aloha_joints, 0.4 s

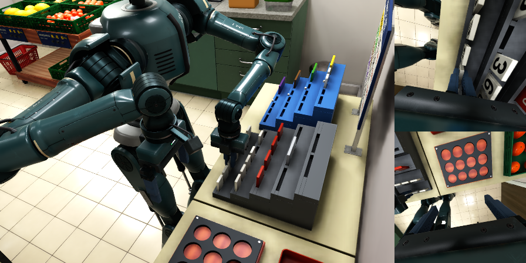R joints 137 89 -123 132 -80 100 -136, 299 -348 283, 0 0 -100, 0 -100 0, 110. L joints 72 6 -104 101 -111 78 10, 312 -53 51, 0 -1 -100, 100 -1 0, 9. Torso joints 470. Base. Camera 589 -691 756, -41 66 -63, 89 45 -10
[1.264, 0.096, -1.822, 1.764, -1.931, 1.362, 0.167, 0.08, 2.399, 1.552, -2.145, 2.307, -1.388, 1.748, -2.375, 1.00, 0.470, 0.000, 0.000, 0.000]

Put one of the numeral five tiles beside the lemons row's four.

[1.272, 0.098, -1.814, 1.773, -1.923, 1.370, 0.170, 0.00, 2.399, 1.552, -2.145, 2.307, -1.388, 1.748, -2.375, 1.00, 0.470, 0.000, 0.000, 0.000]
